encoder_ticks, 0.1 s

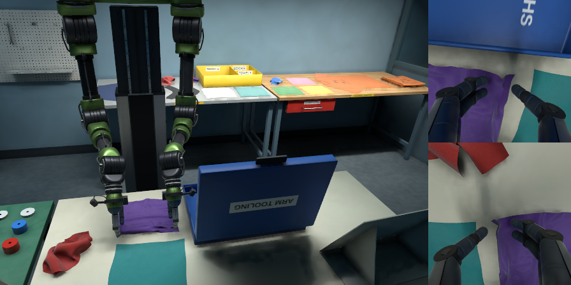R joints -15 6 81 -14 -50 -158, 558 -113 40, 0 0 -100, -100 3 0, 39, tips 0 -29 145, 12 27 146, -12 28 147. L joints -17 7 81 -15 -50 -157, 555 98 40, 0 0 -100, 100 1 0, 39, tips 0 29 145, 12 -28 147, -12 -27 146. Torso joints 743. Base. Camera 1541 12 864, -87 21 -44, 22 98 3
1876,2120,2973,1891,1484,251,39,0,-29,145,12,27,146,-12,28,147,1854,2123,2969,1882,1483,266,39,0,29,145,12,-28,147,-12,-27,146,743,0,0,2048

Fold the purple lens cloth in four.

1867,2070,3081,1899,1427,238,40,0,-29,145,12,28,146,-12,28,147,1842,2074,3078,1885,1421,261,40,0,29,145,12,-28,146,-12,-28,146,743,0,0,2048
